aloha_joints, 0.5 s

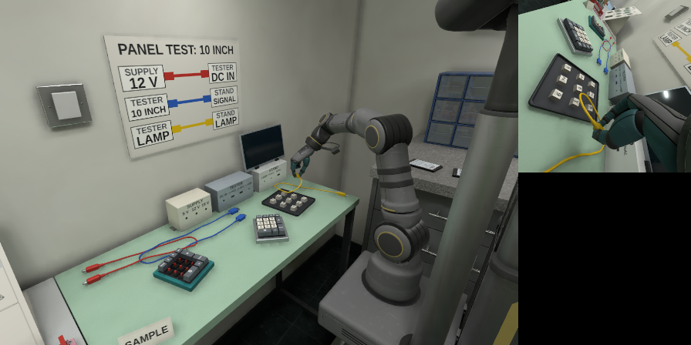R joints 10 12 -25 93 45 75 -113, 467 -124 73, 18 -9 -98, 46 89 0, 0, tips 13 31 104, 13 50 105, 5 37 53. Torso joints 334. Base. Camera -71 660 481, 63 -67 -39, -73 -68 -2
[0.174, 0.216, -0.434, 1.626, 0.789, 1.303, -1.970, 0.00, 0.013, 0.031, 0.104, 0.013, 0.050, 0.105, 0.005, 0.037, 0.053, 0.334, 0.000, 0.000, 0.000]

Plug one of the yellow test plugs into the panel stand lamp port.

[0.149, 0.355, -0.328, 1.483, 0.780, 1.505, -2.211, 0.00, 0.013, 0.036, 0.103, 0.014, 0.044, 0.104, 0.005, 0.038, 0.054, 0.334, 0.000, 0.000, 0.000]
